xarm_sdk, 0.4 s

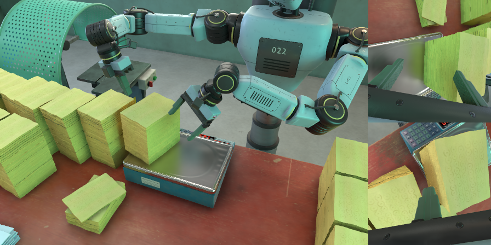R 354 -451 299, -2 32 -95, 31 90 29, 0. L 422 -226 270, 18 -57 -81, -44 -78 45, 93. Camera 1124 56 860, -74 -29 -61, -36 93 0
right.set_servo_cartesian([354.4, -451.4, 299.2, 162.7, -6.9, 163.0])
right.set_gripper_position(0)
left.set_servo_cartesian([422.2, -225.8, 269.7, 150.8, -22.6, -17.3])
left.set_gripper_position(719)

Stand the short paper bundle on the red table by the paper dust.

right.set_servo_cartesian([358.0, -439.4, 264.7, 162.7, -6.9, 162.5])
left.set_servo_cartesian([419.6, -237.0, 238.6, 150.8, -22.6, -17.3])
